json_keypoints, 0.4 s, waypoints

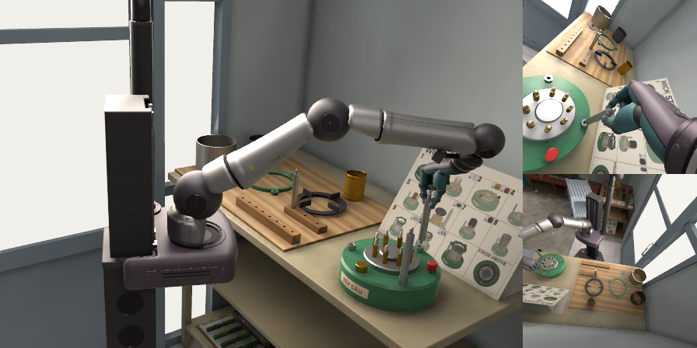R 639 -46 214, -1 5 -100, -19 98 5, 3, tips 15 34 124, 16 60 125, 7 45 63, -10 43 56, -22 42 51. Base. Camera -98 -1204 776, 23 90 -37, 97 -22 6
{"arm": {"points": [640.1, -51.7, 333.9, 641.3, -57.1, 213.5, 636.8, -34.2, 214.7], "thumb": [15.1, 34.2, 124.1], "index": [15.6, 59.7, 125.5], "middle": [6.9, 45.4, 62.7], "ring": [-9.9, 43.1, 55.5], "little": [-21.9, 42.1, 50.6]}, "base": [0.0, 0.0, 0.000]}

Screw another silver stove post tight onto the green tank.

{"arm": {"points": [638.2, -51.2, 322.4, 639.1, -55.0, 202.0, 635.3, -35.4, 203.1], "thumb": [17.6, 54.1, 116.7], "index": [19.4, 40.6, 117.9], "middle": [6.8, 45.4, 62.6], "ring": [-10.2, 42.6, 55.6], "little": [-21.4, 41.6, 51.0]}, "base": [-0.1, -0.1, 0.000]}
